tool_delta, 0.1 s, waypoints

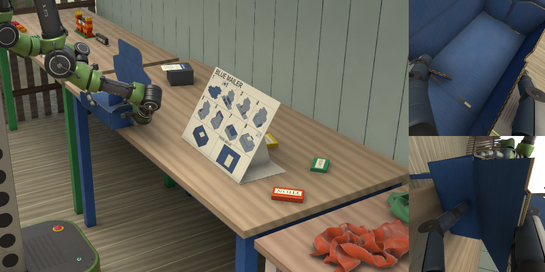R -294 915 2231, -52 22 83, -13 -98 18, 27, tips 0 -21 145, 12 24 146, -12 23 146. L -420 933 2402, 65 69 -33, -44 -1 -90, 126, tips 0 75 145, 12 -78 145, -12 -83 143. Base. Camera 995, 0 42 91, 100 0 0

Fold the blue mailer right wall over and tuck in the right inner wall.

R502496507528499497502t500497501i500499500m500500500 L498502503495501498497t500498500i500483490m500554511 B500499500
